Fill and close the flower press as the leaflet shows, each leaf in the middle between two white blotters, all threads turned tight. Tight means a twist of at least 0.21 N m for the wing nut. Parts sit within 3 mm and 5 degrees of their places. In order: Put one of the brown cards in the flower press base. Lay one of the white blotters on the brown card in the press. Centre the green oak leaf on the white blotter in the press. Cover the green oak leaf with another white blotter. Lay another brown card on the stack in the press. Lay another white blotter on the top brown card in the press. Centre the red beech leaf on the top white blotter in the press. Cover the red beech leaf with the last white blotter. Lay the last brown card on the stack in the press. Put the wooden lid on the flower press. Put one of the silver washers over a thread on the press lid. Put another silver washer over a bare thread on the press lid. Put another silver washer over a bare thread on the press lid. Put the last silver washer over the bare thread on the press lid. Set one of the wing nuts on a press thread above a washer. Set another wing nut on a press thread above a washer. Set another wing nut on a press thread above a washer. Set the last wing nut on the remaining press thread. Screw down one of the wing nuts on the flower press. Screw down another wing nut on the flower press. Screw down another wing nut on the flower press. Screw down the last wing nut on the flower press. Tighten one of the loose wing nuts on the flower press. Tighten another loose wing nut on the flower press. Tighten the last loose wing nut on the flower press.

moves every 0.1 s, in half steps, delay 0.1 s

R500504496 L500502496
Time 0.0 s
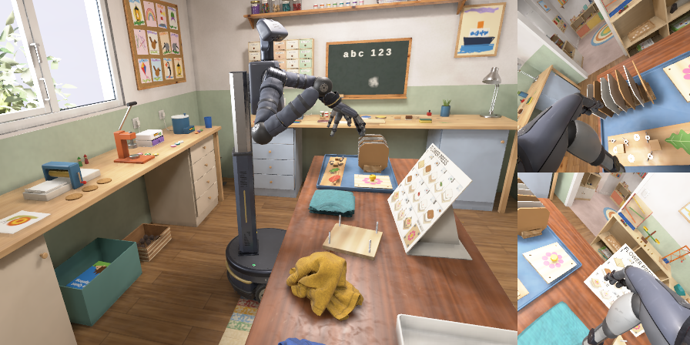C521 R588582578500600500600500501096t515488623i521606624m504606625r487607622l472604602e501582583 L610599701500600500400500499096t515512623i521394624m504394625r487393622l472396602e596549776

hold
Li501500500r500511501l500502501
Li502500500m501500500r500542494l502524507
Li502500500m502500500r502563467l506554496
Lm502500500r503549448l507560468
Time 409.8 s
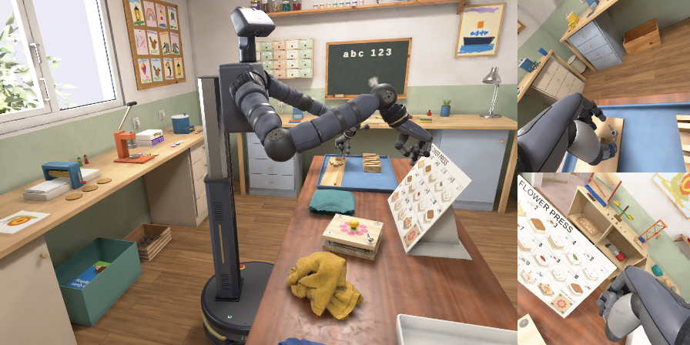C521 R611583478500600499600500491000t521544580i517548625m506543574r490540566l478539560e513564471 L625648723500600500532500405026t515481625i515425625m506456575r490460566l479461560e560567700

R500518500e500516500
R500516498e500508498
R502512498e502506500 L502504500
hold
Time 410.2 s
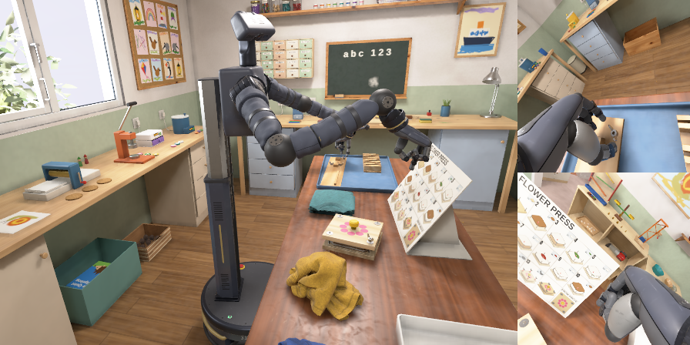C521 R611586478500600499600500491000t521544580i517548625m506543574r490540566l478539560e513568471 L625648723500600500532500405026t515481625i515425625m506456575r490460566l479461560e560569702

R502504500
hold
hold
L500514498
L500522498
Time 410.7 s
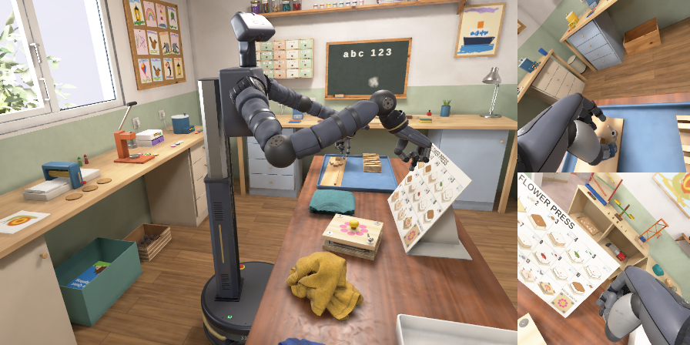C521 R611586478500600499600500491000t521544580i517548625m506543574r490540566l478539560e513568471 L625648723500600500532500405026t515481625i515425625m506456575r490460566l479461560e560569702

L502524498
L502518500
L502512500
hold
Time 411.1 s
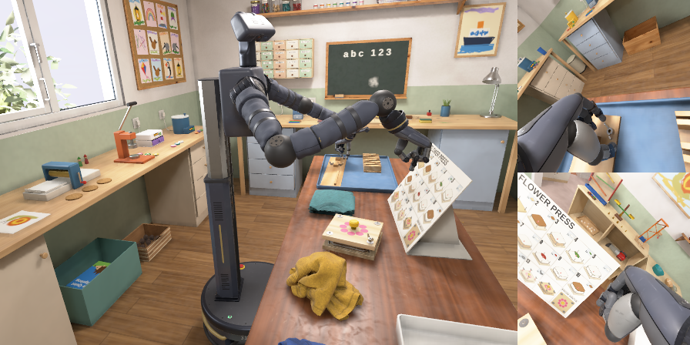C521 R611586478500600499600500491000t521544580i517548625m506543574r490540566l478539560e513568471 L625652723500600500532500405026t515481625i515425625m506456575r490460566l479461560e561571700

hold
Lt500494500i499504500
Li500511500
Lt500494500i500507500
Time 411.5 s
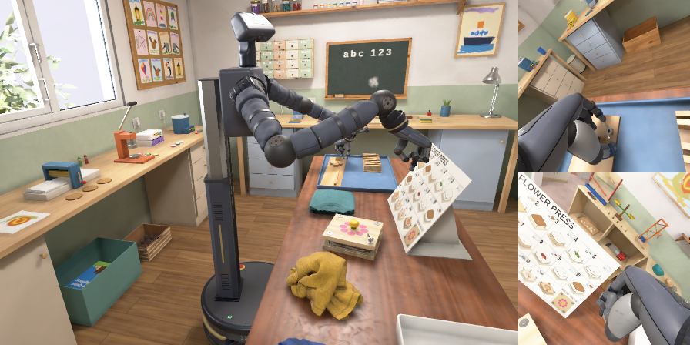C521 R611586478500600499600500491000t521544580i517548625m506543574r490540566l478539560e513568471 L625652723500600500532500405022t515478625i515427625m507456574r490460566l479461560e561571700

Lt500495500i500506500
Lt500496499i500503499m500500499r500500499l500500499
Lt501492498i501508498m500500497r500500497l500500497
hold
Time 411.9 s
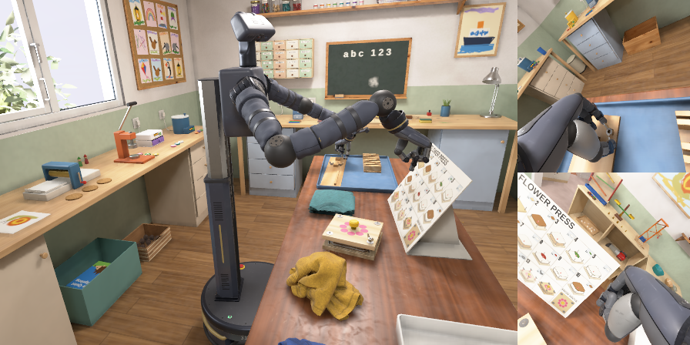C521 R611586478500600499600500491000t521544580i517548625m506543574r490540566l478539560e513568471 L625652723500600500532500405017t515476625i515432626m507456574r490460566l479461559e561571700

Lt500491498i501508498m500500497r500500497l500500497
Lm500500497r500500497
Lm500500497r500500497l500500498
L500502500m500500497r500500497l500499498
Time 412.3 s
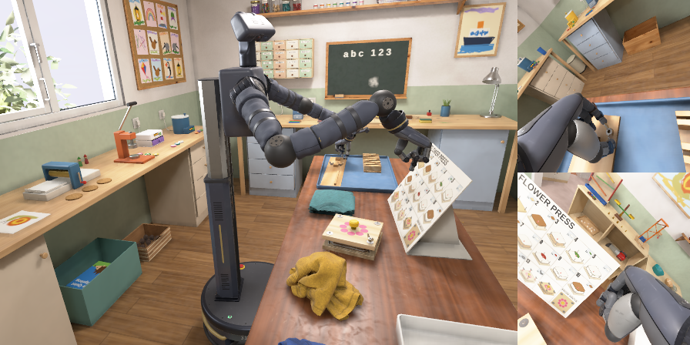C521 R611586478500600499600500491000t521544580i517548625m506543574r490540566l478539560e513568471 L625652723500600500532500405017t515475624i515432625m507456570r491460562l479460556e561571700

L500496500
L502490500m500500497r499499498l500499498
L502488500
L502486500
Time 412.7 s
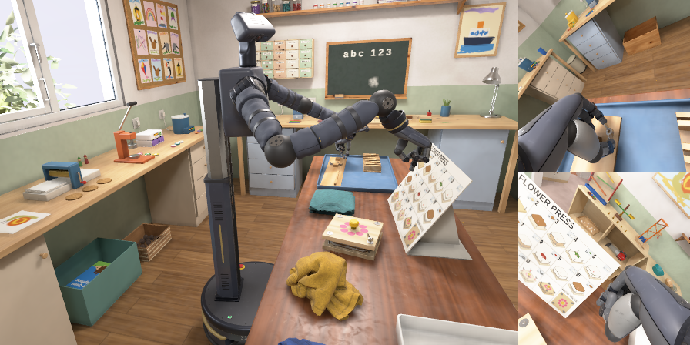C521 R611586478500600499600500491000t521544580i517548625m506543574r490540566l478539560e513568471 L625651723500600500532500405017t515475624i515432625m507456566r490459559l478459553e560570701

L502482498m500499499r500499499l500500499
L502478498
L502466500
L500456500
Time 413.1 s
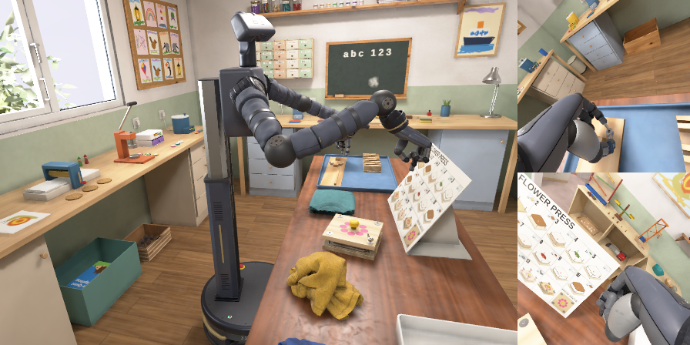C521 R611586478500600499600500491000t521544580i517548625m506543574r490540566l478539560e513568471 L625646723500600500532500405017t515475624i515432625m507455565r490458558l478459552e559568703

L502458500
L500470500
L502486500
L502498500
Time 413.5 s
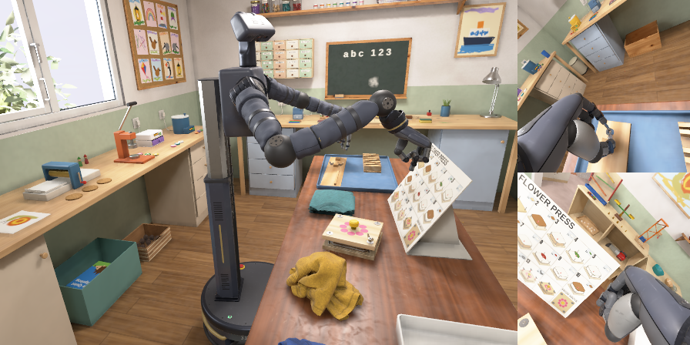C521 R611586478500600499600500491000t521544580i517548625m506543574r490540566l478539560e513568471 L625637723500600500532500405017t515475624i515432625m507455565r490458558l478459552e558565707

hold
hold
L499500474500510500500t502492499r500499499
L497496445500522500500e490490515
L495494425500532500500e490488517
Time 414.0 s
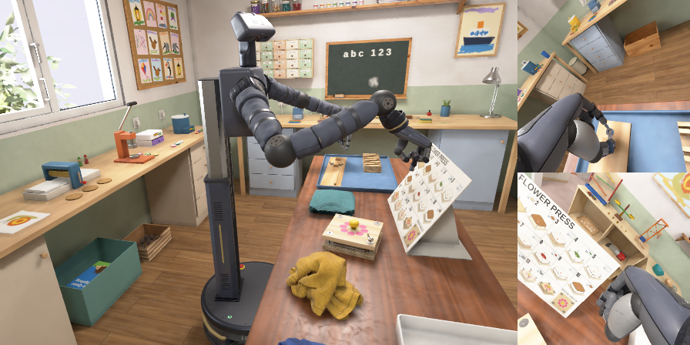C521 R611586478500600499600500491000t521544580i517548625m506543574r490540566l478539560e513568471 L625637721500600500530500405017t515475624i515432625m507455565r490458558l478459552e557564708

L494492417500536500500
L493494411500538500500
L493494411500538500500
L493494411500538502500
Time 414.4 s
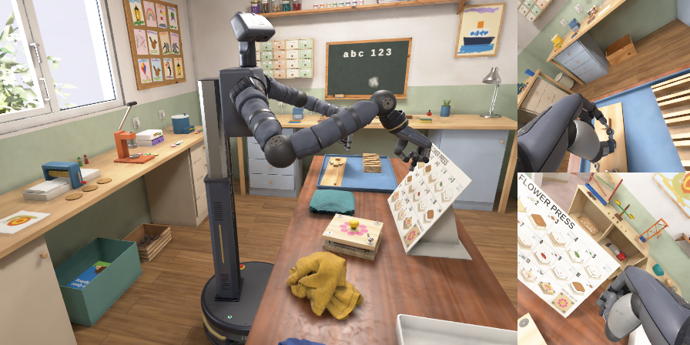C521 R611586478500600499600500491000t521544580i517548625m506543574r490540566l478539560e513568471 L624635704501600500505500400017t516476625i515432625m507455565r490458557l478459552e555563711

L495494411500538502500t499492498
L495494411498538500500e511494493
L495494411498538500500
L495492411500538500500
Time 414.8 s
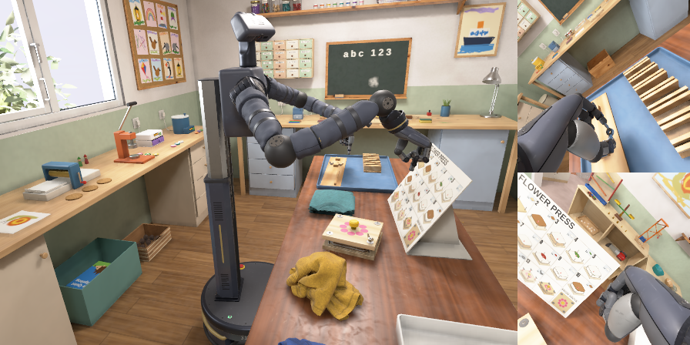C521 R611586478500600499600500491000t521544580i517548625m506543574r490540566l478539560e513569471 L622633685500600500476500403017t515476624i515432625m507455565r490458557l478459552e557563710

L495492411500538500500
L494494415498536500500
L494496421498534500500e516496481
L496496439500526500500
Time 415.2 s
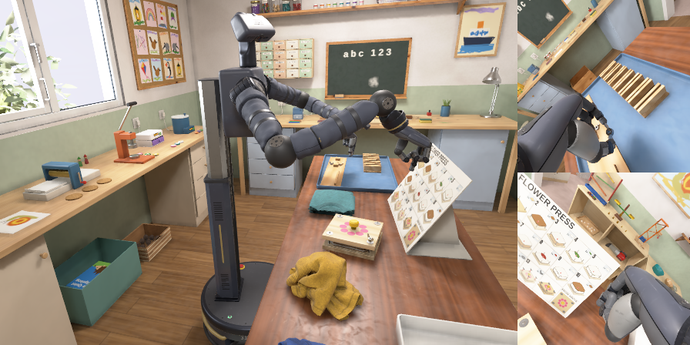C521 R611586478500600499600500491000t521544580i517548625m506543574r490540566l478539560e513569471 L621631666500600500450500413017t515476624i515432625m507455565r490458557l478459552e559564706

L496498455500518500500
L498500478500510500500
L501502492
hold
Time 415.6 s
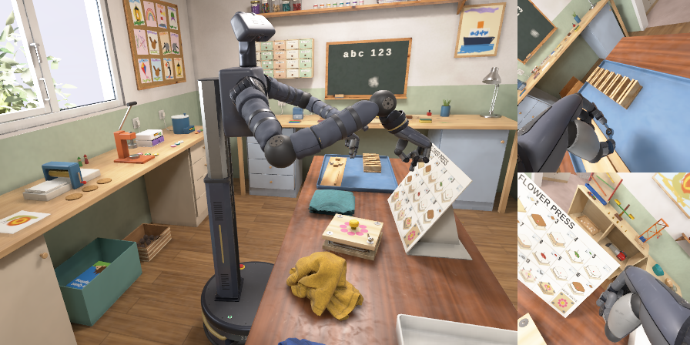C521 R611586478500600499600500491000t521544580i517548625m506543574r490540566l478539560e513568471 L619630656501600500438500421017t515476624i515432625m507455565r490458557l478459552e562564703

hold
hold
B500500495
B500500485
B500500473
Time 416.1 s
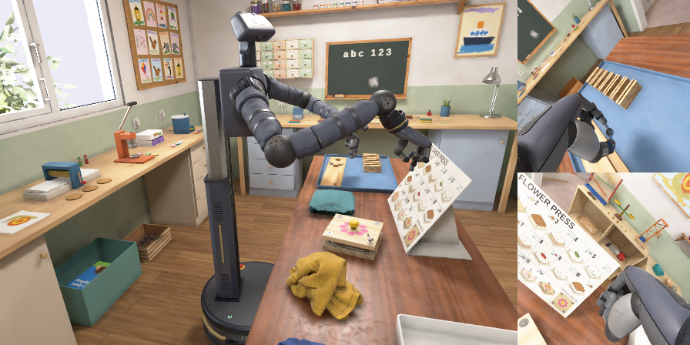C521 R610586477500600499600500490000t521544580i517548625m506543574r490540566l478539560e511568471 L620630655501600500437500422017t515476624i515432625m507455565r490458557l478459552e564564702

R500504496 L502502496 B500500463
B500500453
R507506495 Lt502492498 B500500445
L513506495500500502500 B500500437
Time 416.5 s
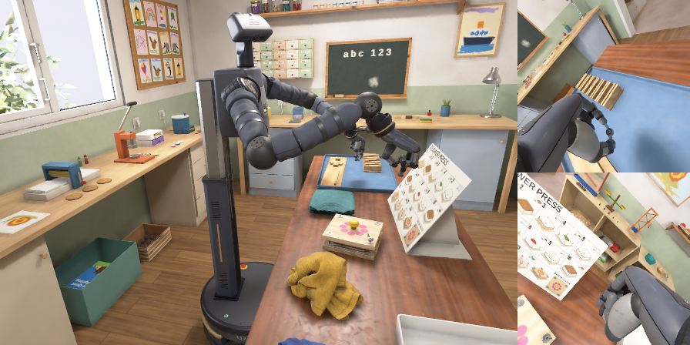C521 R595586465500600499598500481000t521544580i517548625m506543574r490540566l478539560e500569469 L623629641501600500430501429017t515476624i515432625m507455565r490458557l478459552e572564693

B500500431
R506504497 B500500425
B500500421
R494500497 B500500419
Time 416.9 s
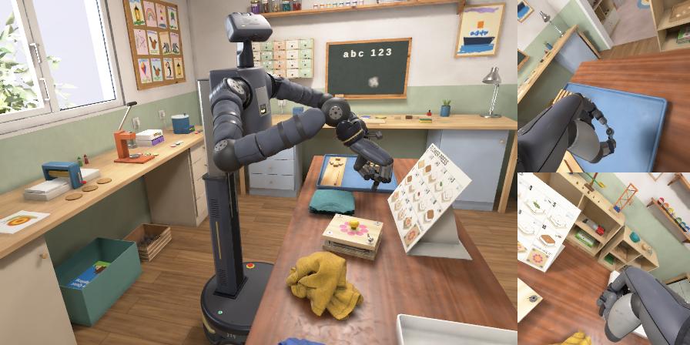C521 R568587443499600499592500462000t521544580i517548625m506543574r490540566l478539560e474569467 L630630610500600500417500444017t516475624i515432625m507455565r490458557l478459552e589564671

L494502501 B500500418
B500500420
B500500422
Lt499492499 B500500427
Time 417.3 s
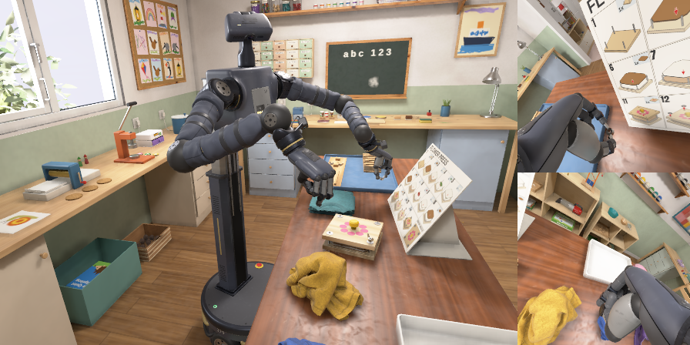C521 R526587425500600500580500440000t521544580i517548625m506543574r490540566l478539560e439568472 L627630573500600500406500465017t516475624i515432625m507455565r490458557l478459552e603564643

B500500432
L506506501 B500500439
B500500446
R502500504 B499500455
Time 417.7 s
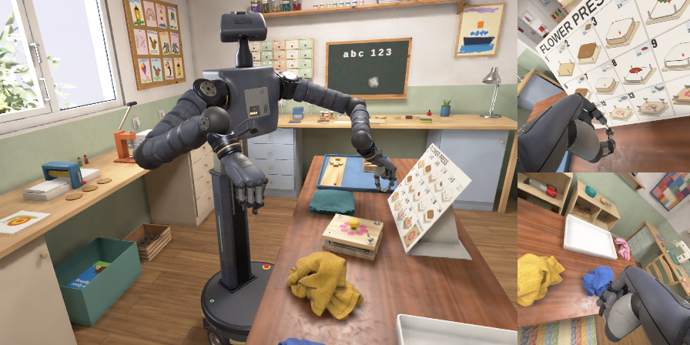C521 R490587419500600500566500425000t521544580i517548625m506543574r490540566l478539560e414568482 L619630543500600500401500485017t515476624i515432625m507455565r490458557l478459552e608564617

B499500465
L502502502 B500500476
R506502501 L504504502 B501500486
R508502499 L506504503
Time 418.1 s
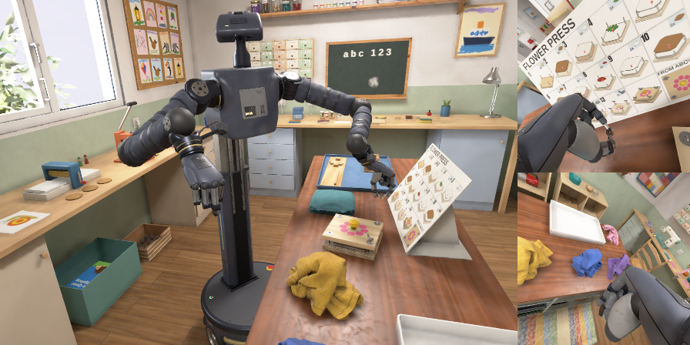C521 R469587420500600500558500418000t521544580i517548625m506543574r490540566l478539560e401568490 L611630528500600500400500496017t514476625i515432625m507455565r490458557l478459552e609564603

hold
hold
hold
hold
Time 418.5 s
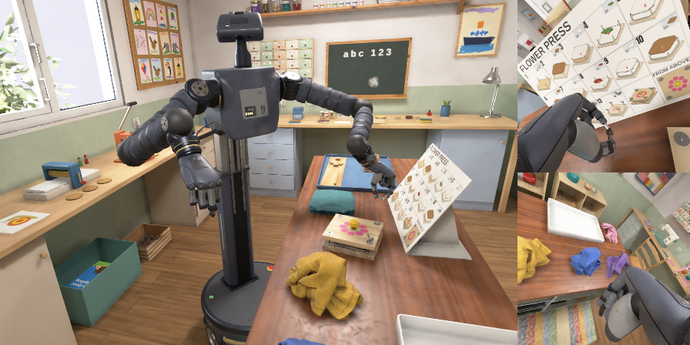C521 R468587419500600500557500418000t521544580i517548625m506543574r490540566l478539560e401568490 L611630527500600500400500497017t514476625i515432625m507455565r490458557l478459552e610564602

hold
Lt502492498
hold
hold
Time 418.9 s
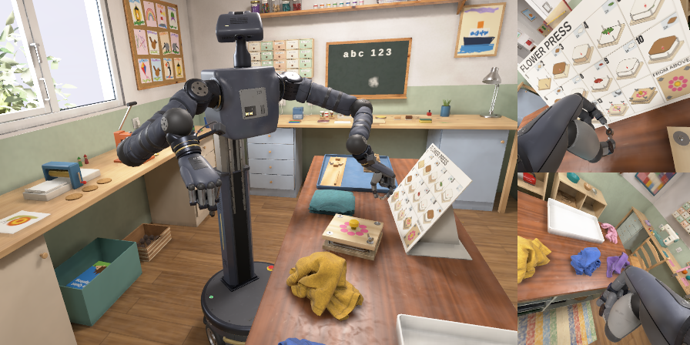C521 R468587419500600500557500418000t521544580i517548625m506543574r490540566l478539560e401568490 L611630527500600500400500497017t515476624i515432625m507455565r490458557l478459552e610564602

hold
L479500486500512500500
L457496470500522500500
L438494456500532500500
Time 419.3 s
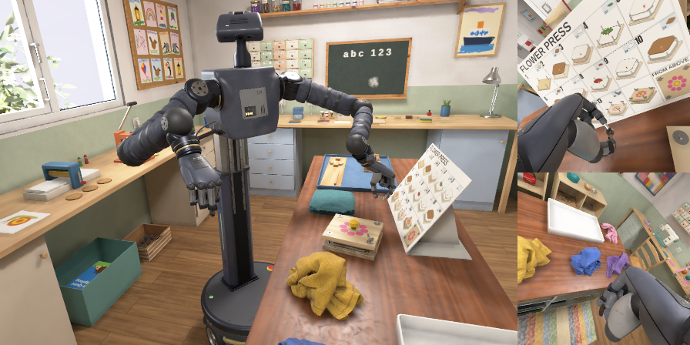C521 R468586419500600500557500418000t521544580i517548625m506543574r490540566l478539560e401568490 L609630526500600500400500500017t516476624i515432625m507455565r490458557l478459552e609564601

L428494451500536500500
L427492449500538500500e490496461
L427492449498538502500e488492459
L427492449498538502500e486494458
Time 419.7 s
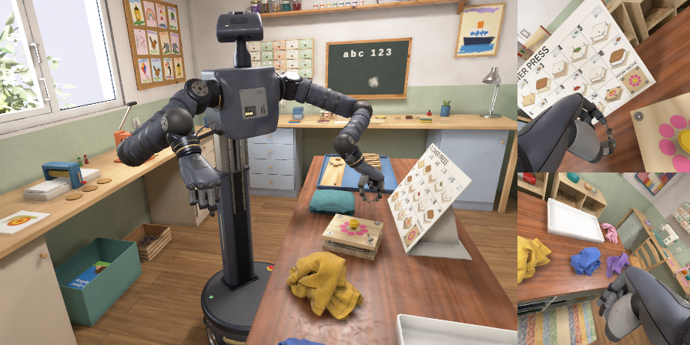C521 R468587419500600500557500418000t521544580i517548625m506543574r490540566l478539560e401568490 L595628516500600500403500525017t516476624i515432625m507455565r490458557l478459552e607565594

L427492449500540500500t499492499e484496458
L427494449500540500500e482496456
L427494449500538500500e480494456
L427492449498538502500e478496458
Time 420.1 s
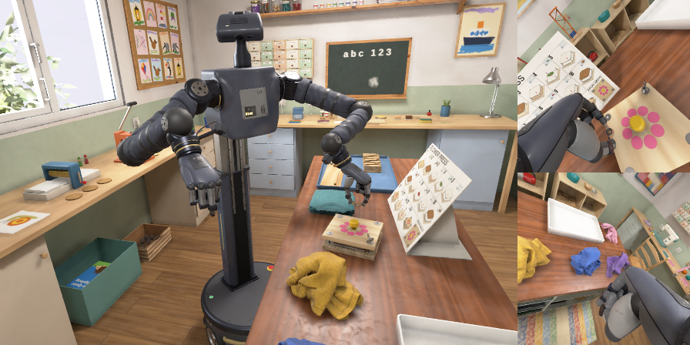C521 R468587419499600500557500418000t521544580i517548625m506543574r490540566l478539560e401568490 L579626505500600500415500552017t515476625i515432625m507455565r490458557l478459552e603564584

L427494449498538502500e476496457
L428504451500536500500e474498457
L434516455500534500500e472504461
L451536467498526502500e474516475
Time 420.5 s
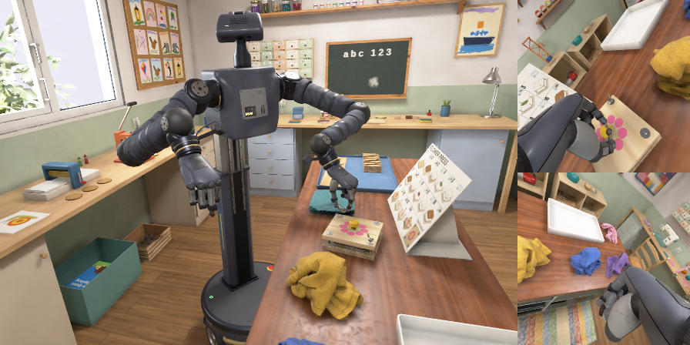C521 R468587419499600500557500418000t521544580i517548625m506543574r490540566l478539560e401568490 L563625494499600500432500573017t514476625i515432625m507455565r490458557l478459552e598564575

L470552479498518502500e479520486
L487554491
L496544498
L502524500
